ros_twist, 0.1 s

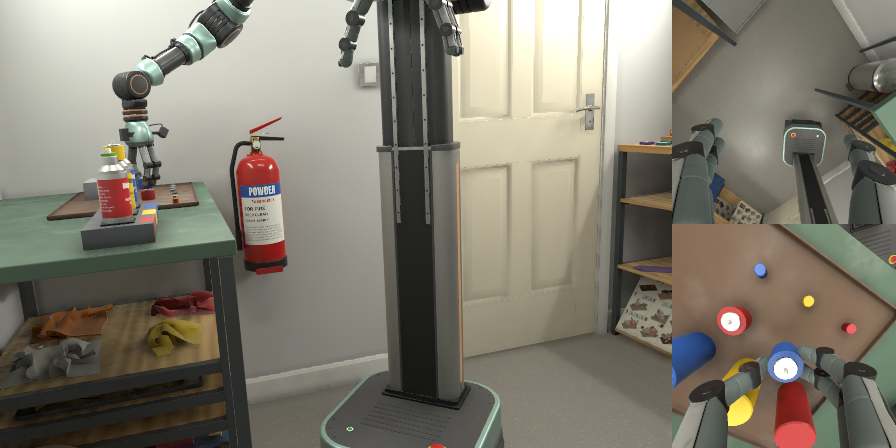R 297 -590 924, 0 0 -100, 19 98 -1, 27, tips 0 -22 145, 12 22 146, -12 21 147. L 595 232 1135, 0 0 -100, 0 -100 0, 126, tips 0 75 145, 12 -74 147, -12 -74 147. Base. Camera 1282 506 1058, -86 -48 -20, -47 88 -6

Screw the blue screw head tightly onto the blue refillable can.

right_twist: {linear: {x: 0.124, y: 0.103, z: 0.117}, angular: {x: 0.03, y: 0.06, z: 0.71}}
right_gripper: {position: 0.012}
right_thumb: {thumb_x: 0.000, thumb_y: 0.000, thumb_z: 0.000}
right_index: {index_x: 0.000, index_y: 0.000, index_z: 0.000}
right_middle: {middle_x: 0.000, middle_y: 0.000, middle_z: 0.000}
left_twist: {linear: {x: 0.000, y: 0.000, z: 0.000}, angular: {x: 0.00, y: 0.00, z: 0.00}}
left_gripper: {position: 0.126}
left_thumb: {thumb_x: 0.000, thumb_y: 0.000, thumb_z: 0.000}
left_index: {index_x: 0.000, index_y: 0.000, index_z: 0.000}
left_middle: {middle_x: 0.000, middle_y: 0.000, middle_z: 0.000}
cmd_vel: {linear: {x: 0.000, y: 0.000}, angular: {z: 0.00}}
